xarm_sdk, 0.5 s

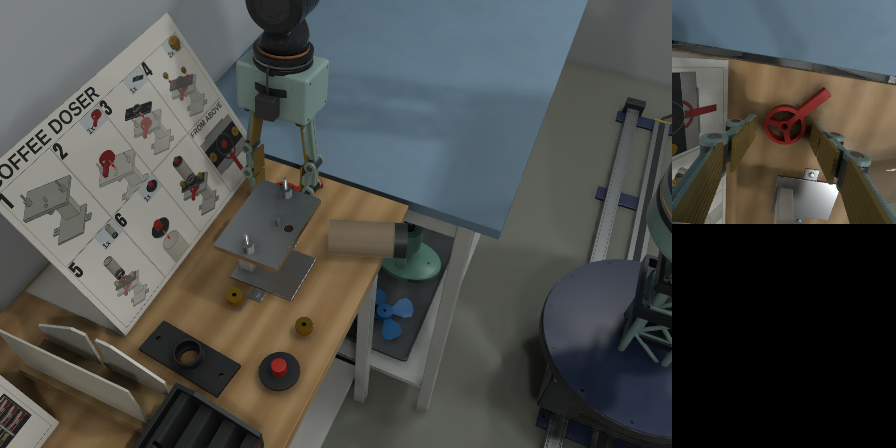R 764 378 831, 0 17 -99, -100 -1 0, 78. Camera 368 1021 1629, 27 -58 -77, -91 -41 0
arm.set_servo_cartesian([764.3, 377.5, 830.6, 180.0, 9.9, -89.4])
arm.set_gripper_position(376)

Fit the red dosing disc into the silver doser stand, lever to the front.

arm.set_servo_cartesian([764.5, 377.1, 830.5, 180.0, 9.9, -89.4])
arm.set_gripper_position(222)
